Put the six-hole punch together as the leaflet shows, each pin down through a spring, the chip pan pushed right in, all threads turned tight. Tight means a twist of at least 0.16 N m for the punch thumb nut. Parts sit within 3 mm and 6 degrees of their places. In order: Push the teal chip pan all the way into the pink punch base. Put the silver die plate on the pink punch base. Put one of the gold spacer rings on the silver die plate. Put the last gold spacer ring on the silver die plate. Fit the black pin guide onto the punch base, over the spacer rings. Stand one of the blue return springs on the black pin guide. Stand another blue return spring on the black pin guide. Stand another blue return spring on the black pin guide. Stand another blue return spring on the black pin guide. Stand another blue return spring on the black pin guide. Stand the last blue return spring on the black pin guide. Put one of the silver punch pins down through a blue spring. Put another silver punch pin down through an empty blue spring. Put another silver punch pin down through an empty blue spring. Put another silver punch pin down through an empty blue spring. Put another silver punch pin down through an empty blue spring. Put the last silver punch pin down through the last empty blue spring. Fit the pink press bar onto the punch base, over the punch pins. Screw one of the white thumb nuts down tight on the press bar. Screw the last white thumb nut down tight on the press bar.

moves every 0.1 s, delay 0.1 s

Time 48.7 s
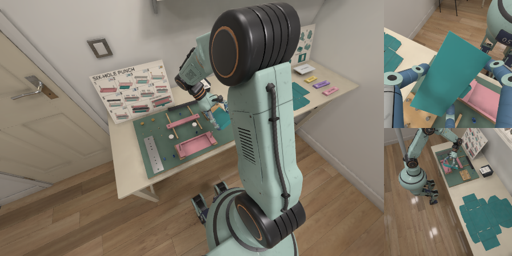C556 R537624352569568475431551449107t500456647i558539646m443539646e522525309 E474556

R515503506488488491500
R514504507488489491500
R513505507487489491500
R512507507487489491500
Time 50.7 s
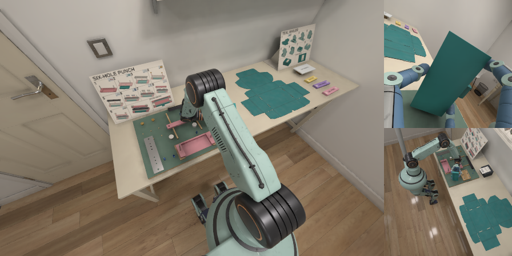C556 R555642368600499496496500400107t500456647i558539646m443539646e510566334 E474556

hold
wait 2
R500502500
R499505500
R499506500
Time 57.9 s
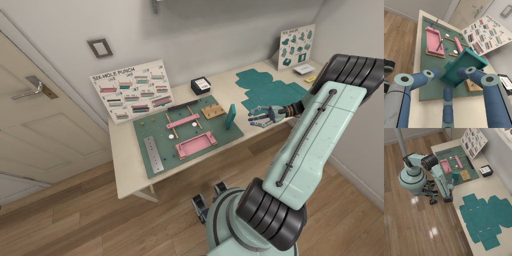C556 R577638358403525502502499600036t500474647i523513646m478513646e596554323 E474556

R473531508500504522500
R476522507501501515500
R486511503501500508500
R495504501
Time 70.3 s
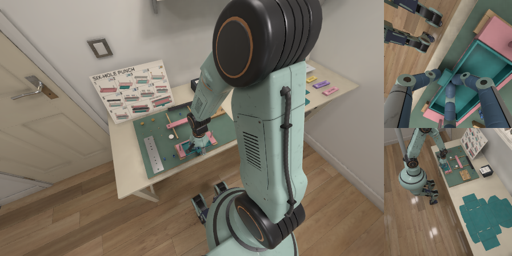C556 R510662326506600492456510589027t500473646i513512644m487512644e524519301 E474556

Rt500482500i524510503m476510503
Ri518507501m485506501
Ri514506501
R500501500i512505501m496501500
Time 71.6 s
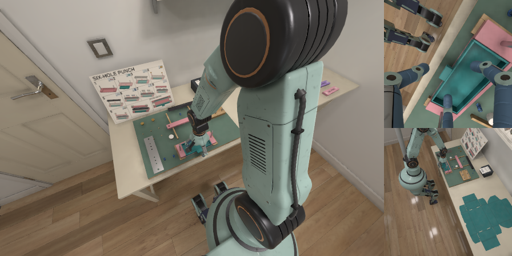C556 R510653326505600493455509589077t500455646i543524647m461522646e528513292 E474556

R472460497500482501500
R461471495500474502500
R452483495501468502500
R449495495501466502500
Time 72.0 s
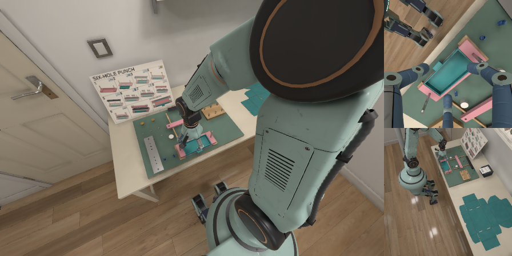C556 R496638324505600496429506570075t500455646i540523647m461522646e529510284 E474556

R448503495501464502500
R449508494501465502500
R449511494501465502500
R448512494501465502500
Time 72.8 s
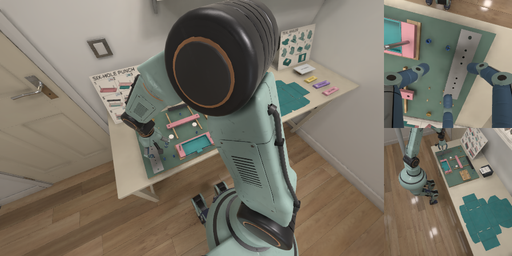C556 R451646320503600504404504472075t500455646i540523647m461522646e503523290 E474556

R483528498501489500500
R494518499501495501500
R498506500
hold
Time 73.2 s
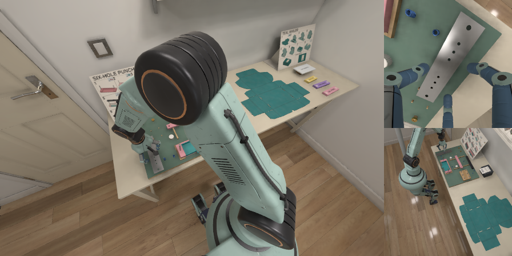C556 R444655319501600505410504456075t500455646i540523647m461522646e497528292 E474556

hold
R501506502499501500500
R501512503498500501500
R501513503498500501500
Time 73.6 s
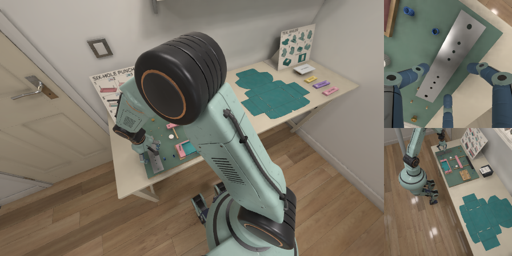C556 R444657319501600504410503457075t500455646i540523647m461522646e496529293 E474556

R501512502
R500509501
R500507500
R500504500
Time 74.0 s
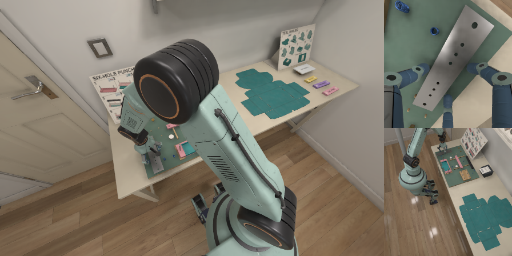C556 R444661320500600503410502457075t500455646i540523647m461522646e494532295 E474556

hold
hold
hold
Rt500518500
hold
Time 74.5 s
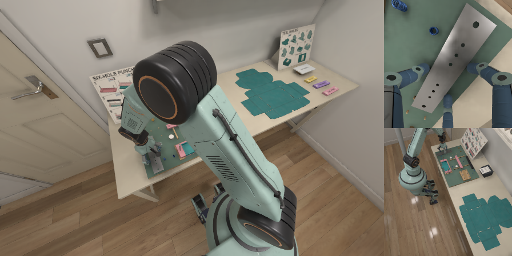C556 R444662320500600503410502457072t500460647i540523647m461522646e494532295 E474556

Rt500516500
Rt500514499
Rt500518497
Rt500521495
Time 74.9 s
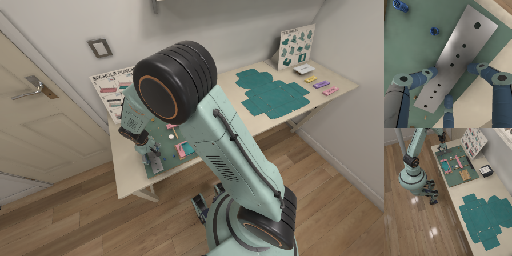C556 R445662320500600503410502457065t500472648i539525647m461526646e494532295 E474556

Rt500523492m500497500
Rt500522490
Rt500519489
Rt500514490
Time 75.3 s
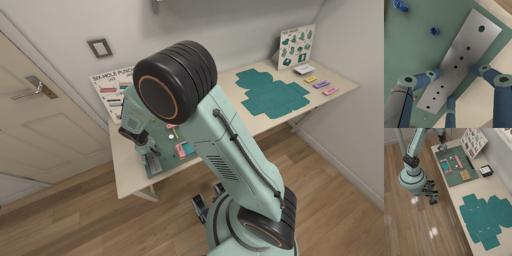C556 R445662320500600503410502457066t500478647i539531647m461531646e494532295 E474556

hold
hold
R500498500
R500495500
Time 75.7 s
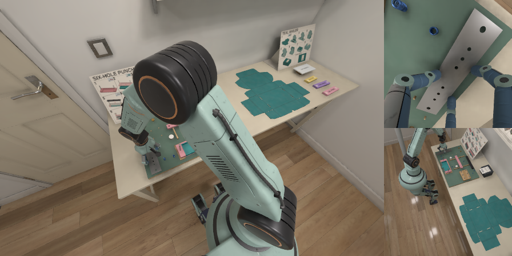C556 R445662320500600503410502457066t500478645i539531647m461531646e494532295 E474556

R500492500
R500492500
R500495500
R500496500
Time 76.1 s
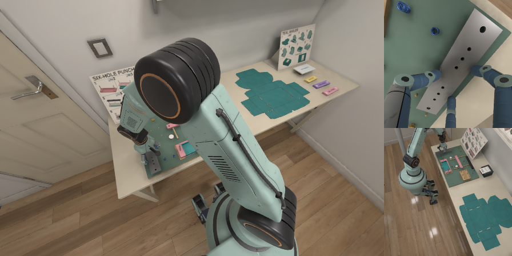C556 R445660320500600503410502457066t500478645i539531647m461531646e495530294 E474556

hold
hold
hold
R500493500
R501486500
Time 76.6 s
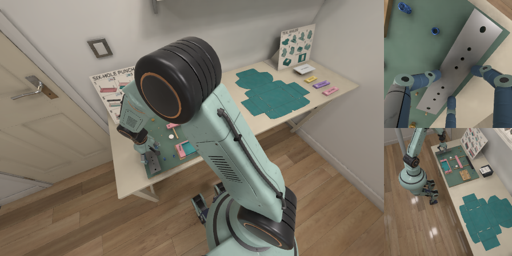C556 R445659320500600503410502457066t500478645i539531647m461531646e496529294 E474556

R505478500500503500500
R509472501500507500500
R515471503500511501500
R520474504499514501500
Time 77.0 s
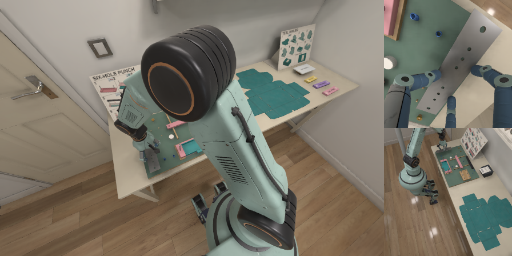C556 R447649321500600503407501464066t500478644i539531647m461532646e503523291 E474556

R524479505499517500500
R525484506500518500500
R525488505500518500500
R525491505499518500500
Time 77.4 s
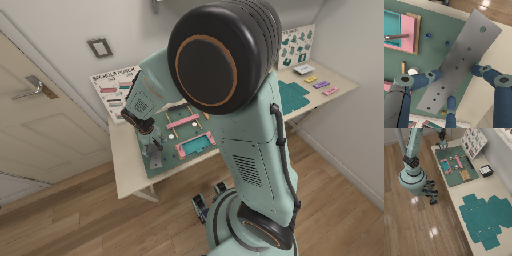C556 R458641323500600503401500488066t500478644i539531647m461531646e513517288 E474556

R525494506499518500500
R525495506500518500500
R524496505500518501500
R524497505500518501500
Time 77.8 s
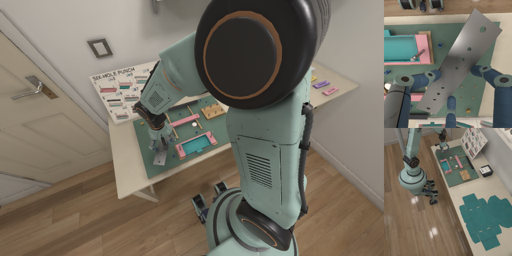C556 R469638325500600502401499517066t500478644i539531647m461532646e520514287 E474556

R525498506500518500500
R525498506499518500500
R525498506499518500500
R525498505500518500500
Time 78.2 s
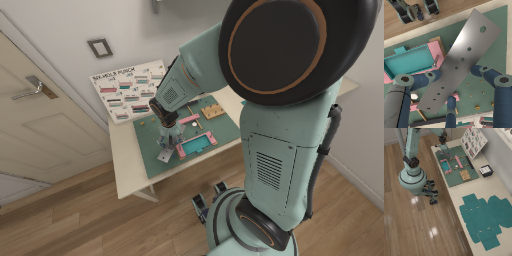C556 R480638328499600501410498543066t500478644i539531647m461532646e525512286 E474556

R525498505500518500500
R525498505500518500500
R525499506500518500500
R524499506499518500500
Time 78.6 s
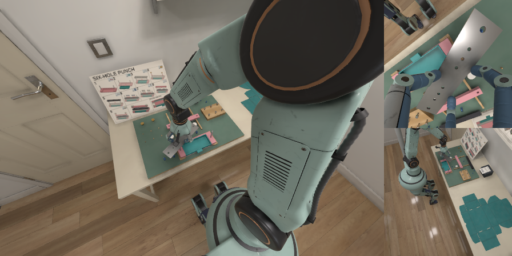C556 R491637330499600501425498566066t500478644i539531647m461531646e530510284 E474556

R524498505499517500500
R523499505500516500500
R521499505500515500500
R518500504500513499500
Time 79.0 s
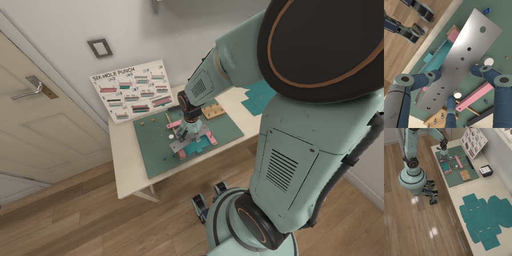C556 R501637333498600501445498583066t500478644i539531647m461531646e533509283 E474556

R513502502500510499500
R508504501500506500500
R505503501500503500500
hold
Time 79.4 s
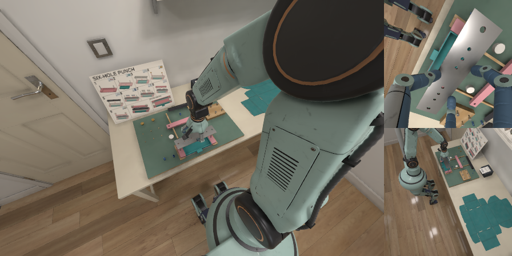C556 R506639333499600501456499590066t500478644i539531647m461531646e533509284 E474556

hold
hold
hold
R500501501
R500504501
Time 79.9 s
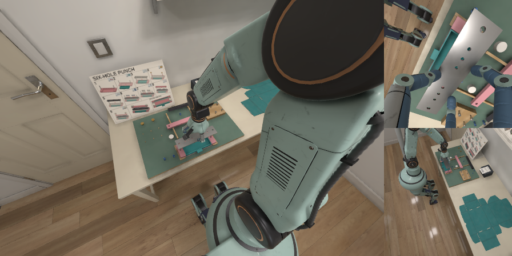C556 R506639334499600501456499590066t500478644i539531647m461532646e533509284 E474556

R500505501
R500503500
hold
hold
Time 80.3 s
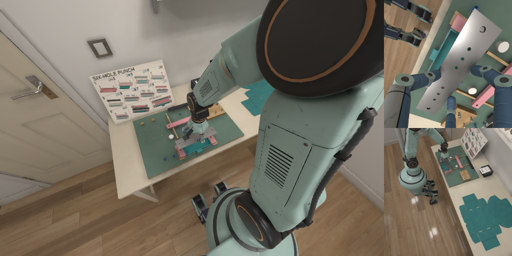C556 R506641334499600501456499590066t500478644i539531647m460531647e532510286 E474556

hold
R500501500
R500503500
R500503500
R500501501
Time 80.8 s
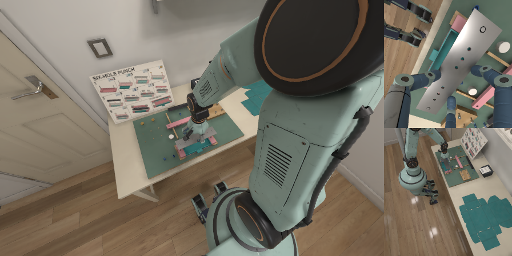C556 R506642334499600501456499590066t500478644i539531647m460531647e532510287 E474556

hold
R501500500
hold
R501500499
R501500498
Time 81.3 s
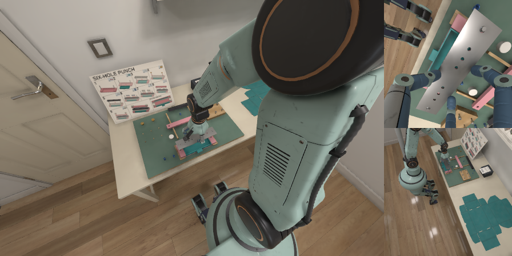C556 R506642334499600501456499590066t500478644i539531647m461531646e532510287 E474556

hold
R500499499
R499499499
R499500500
R499500501
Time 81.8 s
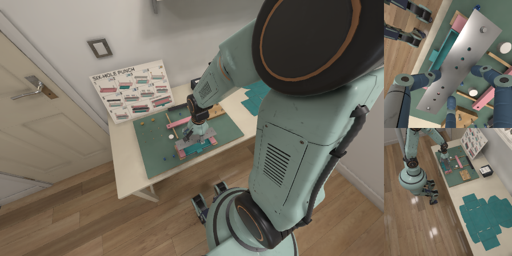C556 R506643334499600501456499590066t500478644i539531647m460531647e532510287 E474556

hold
R500499501
R501499500
R501500500
hold
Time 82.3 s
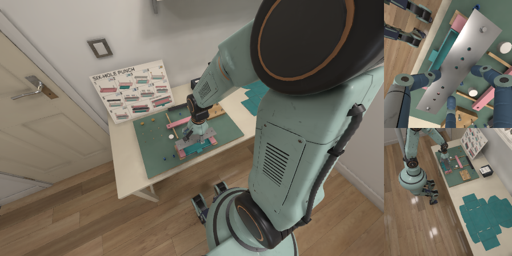C556 R506643334499600501456499590066t500478644i539531647m460531647e532511287 E474556

hold
R500499499
hold
hold
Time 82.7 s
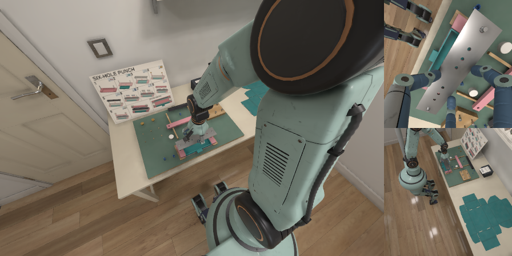C556 R506643334499600501456499590066t500478644i539531647m460531647e532511287 E474556

hold
R500507500
R500515500
R500519501
R500519501
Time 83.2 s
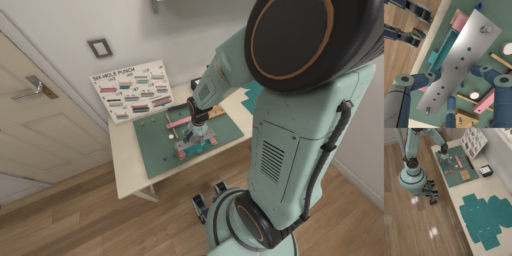C556 R506648334499600501456499590066t500478644i539531647m460531647e529513292 E474556

R500518500
R500517500
R500514500
R500508500
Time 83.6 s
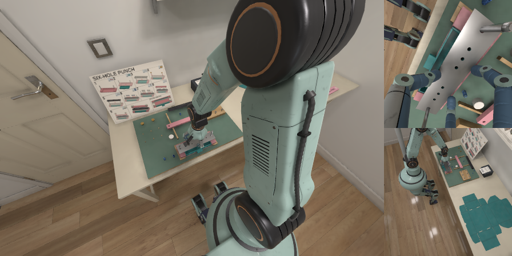C556 R506656334499600501456499590066t500478644i539531647m460531647e526517298 E474556

R500503500
hold
R500500500
hold
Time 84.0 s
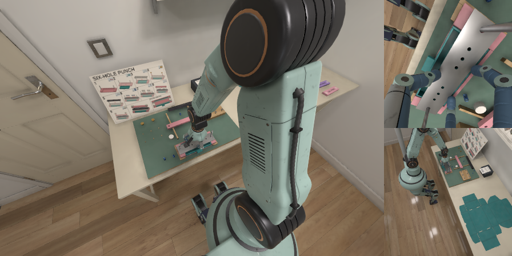C556 R506657334499600501456499590066t500478644i539531647m460531647e526517298 E474556

R500501500t500498502i499495500m501495500
Rt500499501i500498500m500498500
Rt500499500i501501500m499501500
Rt500498499i503503500m497503500
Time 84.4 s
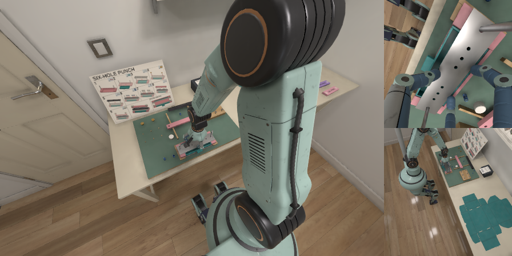C556 R506658334499600501456499590067t500477645i539531647m460531647e526517298 E474556

Rt500495499i505504500m495504500
Rt500472501i512503500m486504500
Rt500475502i511500500m488500500
Ri505497500m494497500
